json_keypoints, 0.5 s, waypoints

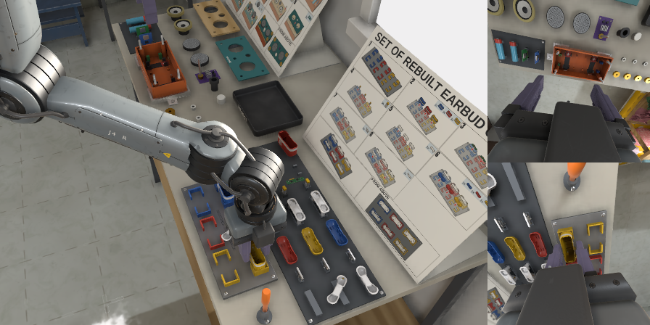R 264 -382 807, 0 -1 -100, -100 -1 0, 29. L 240 270 945, 0 0 -100, 0 -100 0, 94. Base. Camera 87 -785 1552, 24 61 -75, 93 -36 0
{"right": {"points": [264.4, -381.4, 927.0, 288.7, -382.3, 806.9, 239.5, -382.6, 807.0]}, "left": {"points": [240.1, 270.4, 1065.4, 240.1, 213.4, 945.4, 240.2, 327.4, 945.4]}, "base": [0.0, 0.0, 0.000]}

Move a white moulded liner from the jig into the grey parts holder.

{"right": {"points": [270.3, -360.1, 960.5, 277.5, -352.0, 838.5, 234.4, -375.0, 844.3]}, "left": {"points": [240.0, 270.3, 1065.4, 240.0, 213.3, 945.4, 240.0, 327.3, 945.4]}}
